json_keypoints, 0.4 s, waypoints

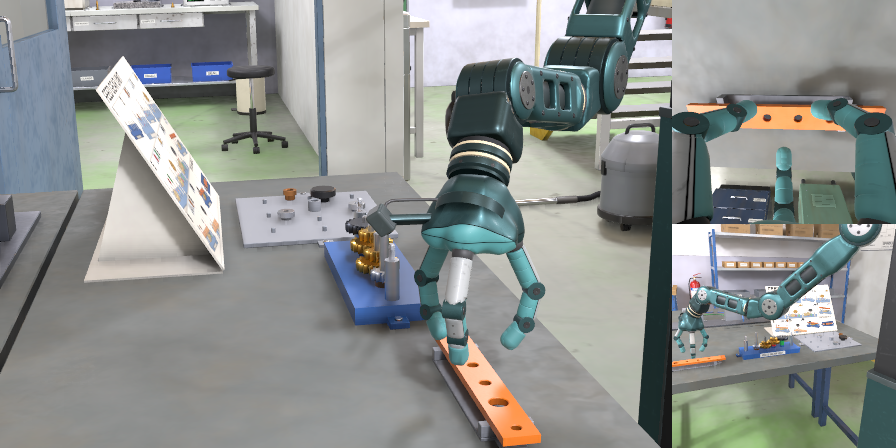R 579 323 63, 5 4 -100, -73 -68 -6, 64, tips 0 -40 152, 35 20 152, -35 20 152. Camera 1050 1047 429, -40 -87 -28, -91 42 -2
{"arm": {"points": [573.1, 318.8, 183.1, 609.2, 352.0, 65.9, 548.4, 294.8, 60.8], "thumb": [0.0, -40.2, 152.1], "index": [34.7, 20.1, 152.3], "middle": [-34.6, 20.0, 152.4]}}

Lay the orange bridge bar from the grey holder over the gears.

{"arm": {"points": [580.6, 325.3, 146.0, 611.4, 354.3, 26.2, 550.4, 296.9, 25.8], "thumb": [0.0, -40.3, 152.1], "index": [35.0, 20.0, 152.3], "middle": [-35.1, 19.7, 152.4]}}
